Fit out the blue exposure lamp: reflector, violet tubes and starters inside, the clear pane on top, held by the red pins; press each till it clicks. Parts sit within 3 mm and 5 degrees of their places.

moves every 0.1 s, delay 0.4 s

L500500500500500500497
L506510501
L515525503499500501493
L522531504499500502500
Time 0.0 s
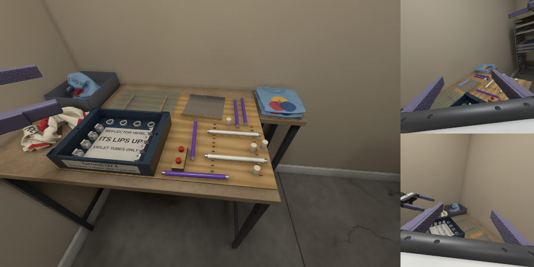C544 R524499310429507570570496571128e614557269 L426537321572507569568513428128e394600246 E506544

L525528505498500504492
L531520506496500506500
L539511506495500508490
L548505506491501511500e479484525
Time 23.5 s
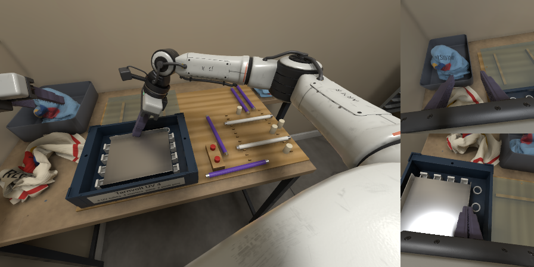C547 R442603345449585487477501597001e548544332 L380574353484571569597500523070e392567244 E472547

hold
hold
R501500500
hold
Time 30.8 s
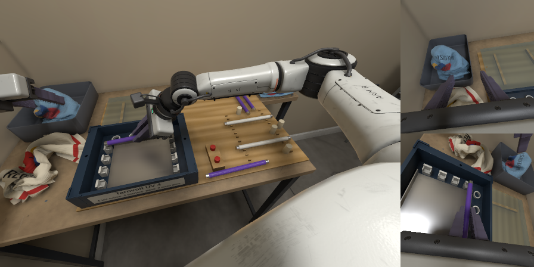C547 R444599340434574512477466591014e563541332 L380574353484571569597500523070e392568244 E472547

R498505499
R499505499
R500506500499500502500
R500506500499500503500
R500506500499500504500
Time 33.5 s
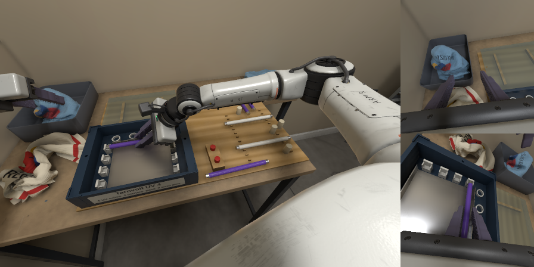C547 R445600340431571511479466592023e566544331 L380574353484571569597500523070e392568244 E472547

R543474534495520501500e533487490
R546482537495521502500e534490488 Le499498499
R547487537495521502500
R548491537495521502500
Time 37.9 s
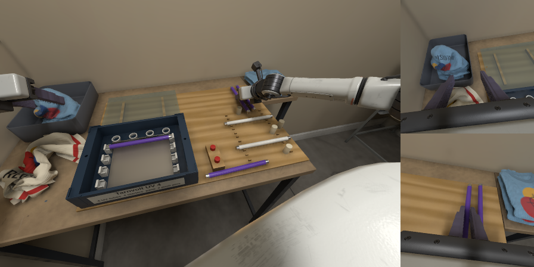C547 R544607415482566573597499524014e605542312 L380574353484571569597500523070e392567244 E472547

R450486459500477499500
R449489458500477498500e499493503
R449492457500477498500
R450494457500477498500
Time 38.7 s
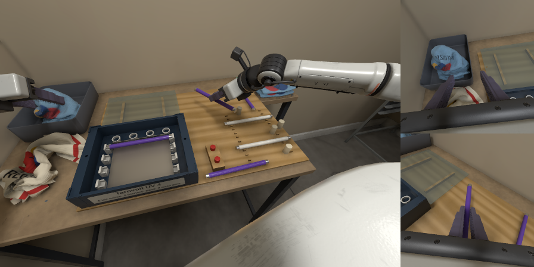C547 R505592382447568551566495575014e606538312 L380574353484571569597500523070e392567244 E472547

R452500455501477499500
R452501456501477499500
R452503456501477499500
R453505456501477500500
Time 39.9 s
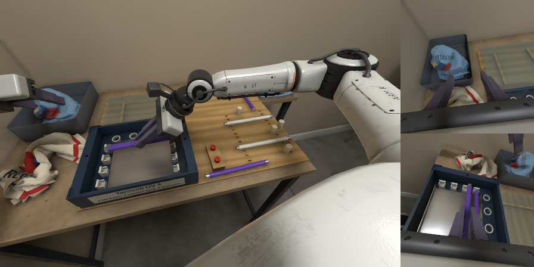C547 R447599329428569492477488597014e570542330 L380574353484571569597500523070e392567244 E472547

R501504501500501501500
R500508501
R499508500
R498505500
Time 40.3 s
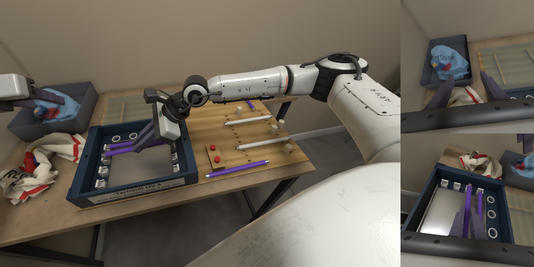C547 R447599329429569491476488596014e569543331 L380574353484571569597500523070e392567244 E472547

R499505499500500501500
R500506499500500502500
R500506500499500503500
R500506501499500504500
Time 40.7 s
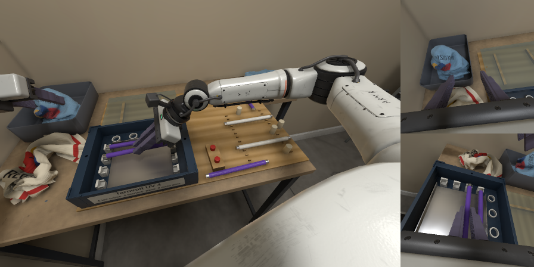C547 R447602329428569492477488597014e569544331 L380574353484571569597500523070e392567244 E472547

R500507500
R500508500
R500512500
R500516500
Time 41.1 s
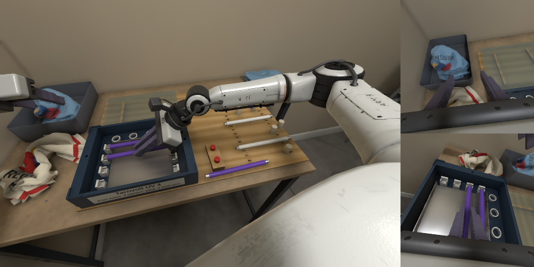C547 R446605329425565491478488597014e571547330 L380574353484571569597500523070e392567244 E472547

R500517500
hold
hold
R501509500
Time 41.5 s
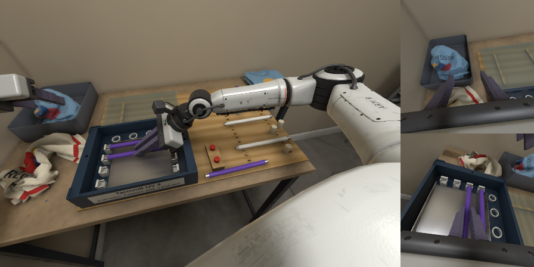C546 R446605330423563491478487597014e571548330 L380574353484571569597500523070e391568244 E472547

R501502500499500497510
R501500500500500497509
hold
hold
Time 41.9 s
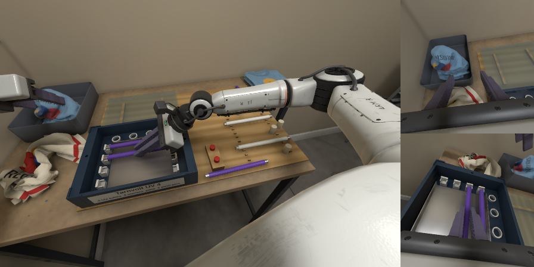C547 R447605329423563491478487597014e572548329 L380574353484571569597500523070e392568244 E472547

hold
hold
hold
hold
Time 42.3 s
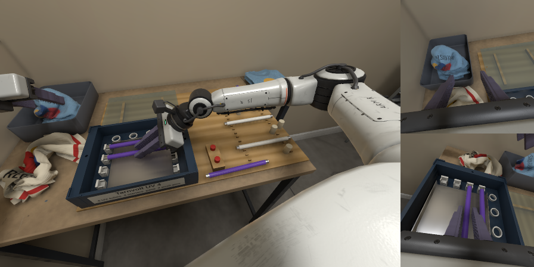C547 R447605329424565491478487597024e572548330 L380574353484571569597500523070e392567244 E472547

R501483501
R503465504499502500500
R512454512499506500500
R523453521499510500500e525475494
R533459530499514499500
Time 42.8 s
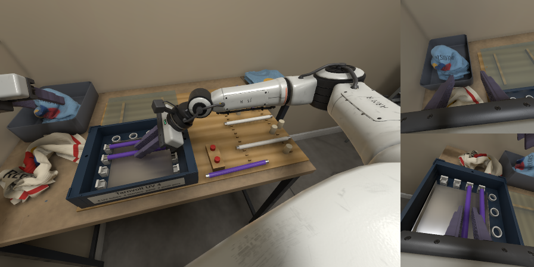C547 R447602329424565491478487597023e572546330 L380574353484571569597500523070e392567244 E472547

R538467536499517499503
R542476541498519500500
R545482543498520500506
R546487543499520500500
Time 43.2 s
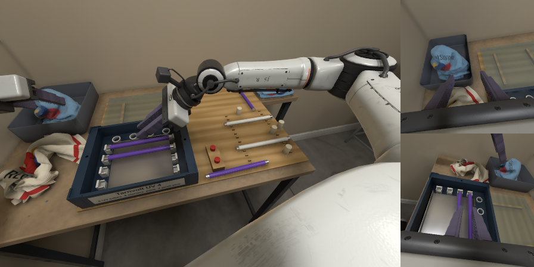C547 R458582340424565504495489599023e582538327 L380575353484571569597500523070e392568244 E472547

R547490543499520500500
R548493544498521500503
R548495544498521500505
R548498544499521501500
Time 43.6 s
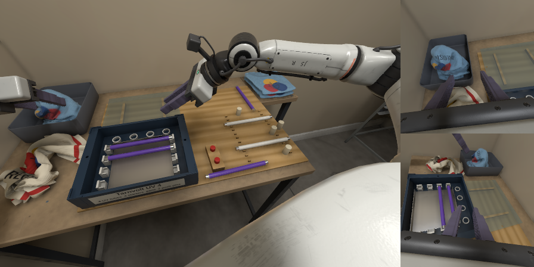C547 R478575358428565525525491596029e596535320 L380575353484571569597500523070e392568244 E472547

R549501544499521501500
R549502543499521500500
R549504543499521500500
R549507542499521501500
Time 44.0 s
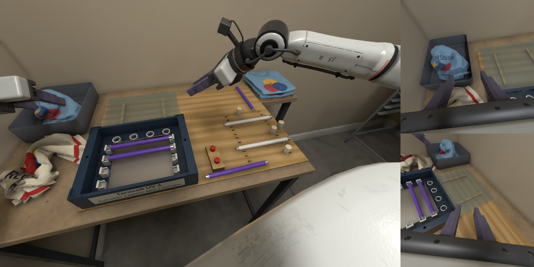C547 R497573375437565542551494586034e606535312 L380575353484571569597500523070e392568244 E472547

R549510542499521501500
R549512542500521501500e501499499 Le499500500
R549516541500521501500 Le501503502
R547520539500520501500
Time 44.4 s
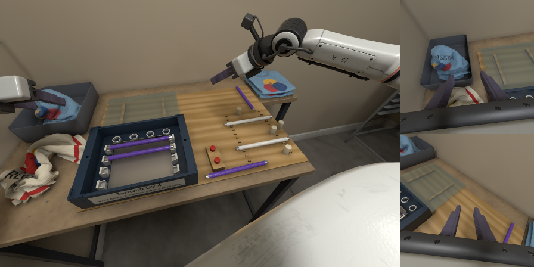C547 R518575394452566558575496566034e610536308 L380575353484571569597500523070e392568244 E472547

R544529536499518501500
R537538531500516501500
R529547523500513501500e491505510
R517547513500507500500e491506508
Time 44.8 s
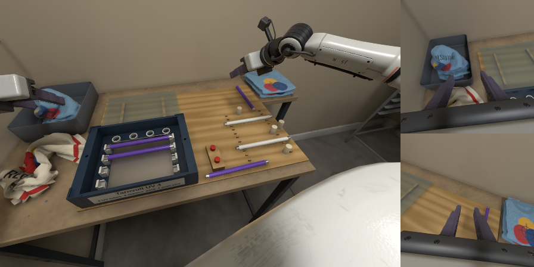C547 R542582414473566570593499537034e609536309 L380574353484571569597500523070e392568244 E472547

R507539506501503500500
R501524501
hold
R500500499
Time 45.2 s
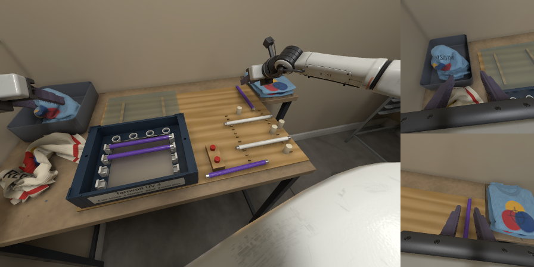C547 R553599422483566573597500523034e606539312 L380574353484571569597500523070e392568244 E472547

R500500499
R500502500
R500508500500499500500
R500516499
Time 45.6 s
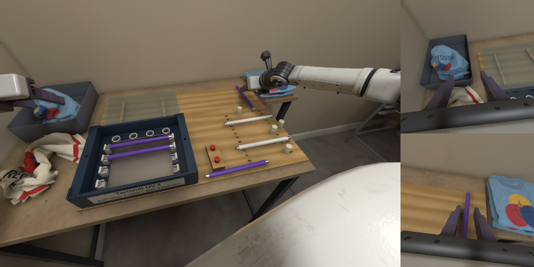C547 R553605422484565574598500522034e605541313 L380574353484571569597500523070e392568244 E472547

R500519499
R500518500
R500511500
hold
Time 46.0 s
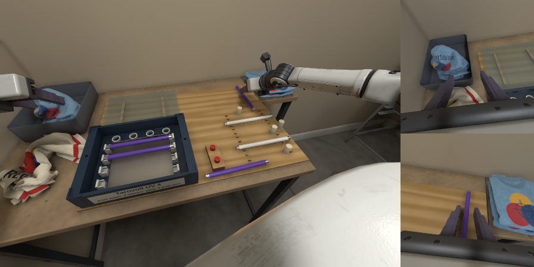C547 R553609422483565574597500522034e605542313 L380574353484571569597500523070e392568244 E472547

hold
R500499500499500500465
hold
hold
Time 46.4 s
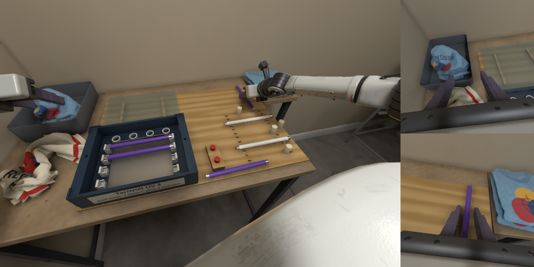C547 R553614422483565574597500522034e604543314 L380574353484571569597500523070e392568244 E472547

hold
hold
hold
hold
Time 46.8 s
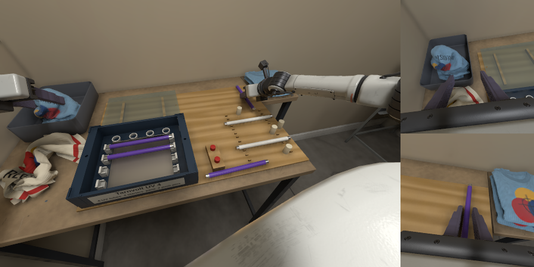C547 R553613422483566573597500523015e603543314 L380574353484571569597500523070e392568244 E472547

hold
R498486499500499500500
R494472495500497499500
R482465483500492499500
R469468471500487499500
R459474462500483499500
R454481457500481498500
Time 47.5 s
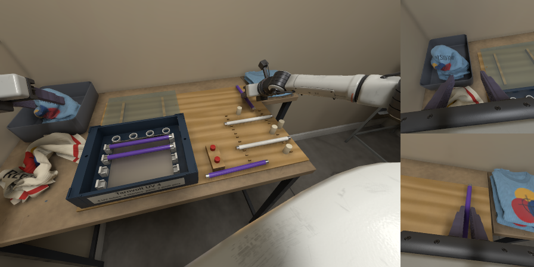C547 R552609422482566573597500524014e605541313 L380574353484571569597500523070e392568244 E472547

R452487455500480498500
R452491454499479499500
R451493453499479499500e501496500
R451494453500479499500e498495504
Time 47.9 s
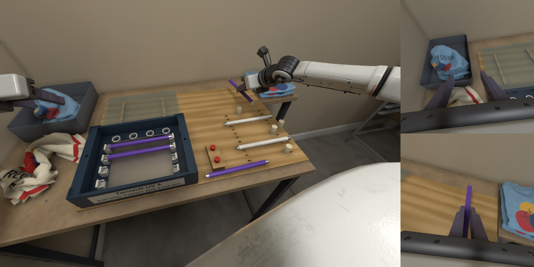C547 R538597408469566568590498543014e610539308 L380574353484571569597500523070e392568244 E472547

R451495453501479498500
R452496453500479498500
R453497453500479499500
R453499452500479499500
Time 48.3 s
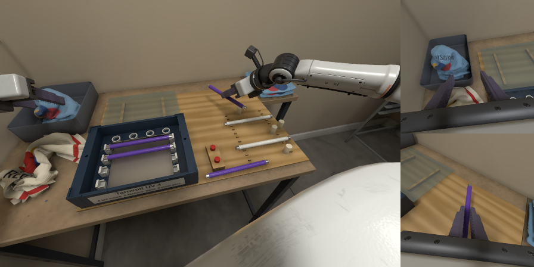C547 R515592386450567554571495571014e610537308 L380574353484571569597500523070e392568244 E472547

R453499452501479499500e483498516
R454500452501479499500e479497518
R454501452501479499500e475498520
R454502452501479499500e471501520
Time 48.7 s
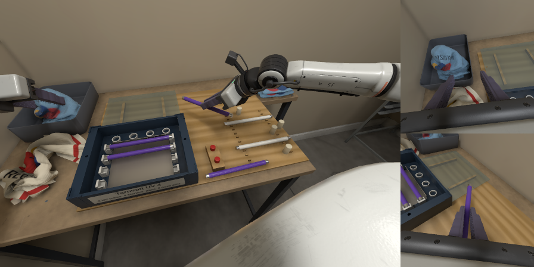C547 R497591368438568539548493587014e606537312 L380574353484571569597500523070e392568244 E472547

R455503453501480500500e467500521
R455505453501480500500
R456507453501480500500
R459511455501481500500
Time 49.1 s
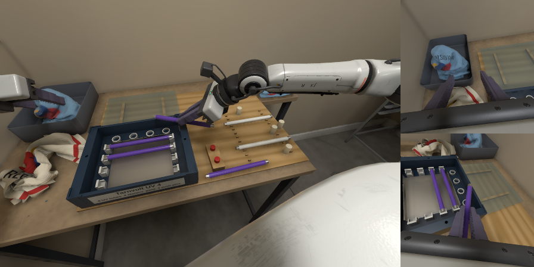C547 R476591347430569520519491598014e595536321 L380574353484571569597500523070e392568244 E472547

R470515467501486500500
R482517480501491500500
R492512491
hold
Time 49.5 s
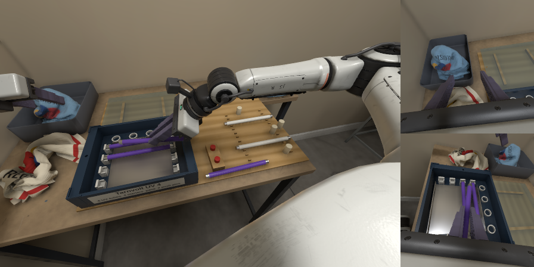C547 R454594324428570497485489598014e577538329 L380574353484571569597500523070e392568244 E472547

R500501500500500500500
hold
hold
R501503500
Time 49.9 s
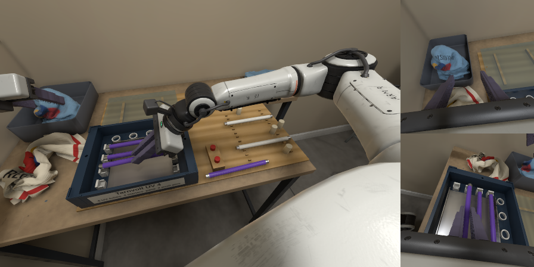C547 R449599318429570492477488597014e572541330 L380574353484571569597500523070e392568244 E472547

R501507500e501500500
R500507500e499501500
R498504500500500501500e499502500
R498505500e499504500
R500506500499500502500e502505499
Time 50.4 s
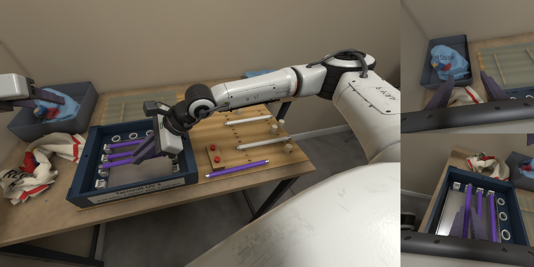C547 R450600318429570492477488597014e572541330 L380574353484571569597500523070e392568244 E472547

R500506500499500504500e505507498
R500506500499500504500e505507498
R500507500e503505499
R500509500
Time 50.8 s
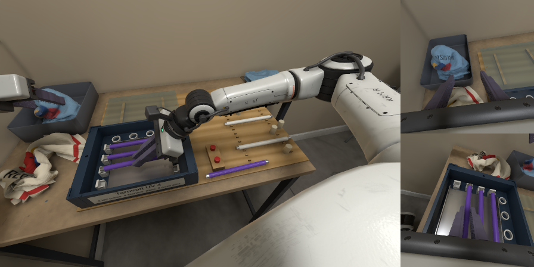C547 R449603318428569491477488597014e572543330 L380574353484571569597500523070e392568244 E472547

R500512500
R500516500
R500517500
hold
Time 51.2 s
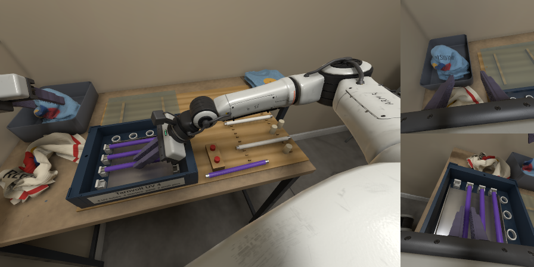C547 R449605318425565491477488597014e573545330 L380574353484571569597500523070e392568244 E472547

hold
R501509500
R501502500500500497510
R501500500500500497509
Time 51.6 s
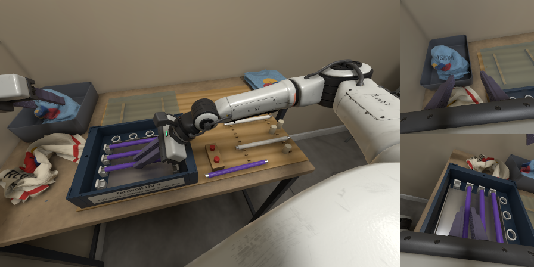C546 R449605319423563491478487597014e573546330 L380574353484571569597500523070e392568244 E472547

hold
hold
hold
hold
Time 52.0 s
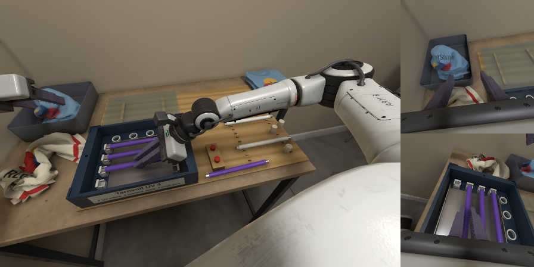C547 R449605318424564491477487597014e574545329 L380574353484571569597500523070e392568244 E472547

hold
hold
R505487501
R513474502499500499503
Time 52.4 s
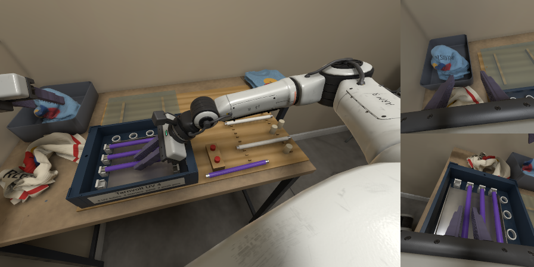C547 R449605318425566491477488597023e573545329 L380574353484571569597500523070e392568244 E472547

R531471503499500498500
R549476504499499497507
R561484504498499496500
R565491503497499496505
R566497501497499496500
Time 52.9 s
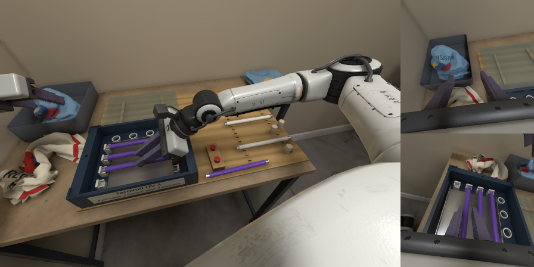C547 R454598319426566490477489597023e581540328 L380574353484571569597500523070e392568244 E472547

R566500499497499495500
R567504498498499495500
R567509496498499495500
R564516494497499495500
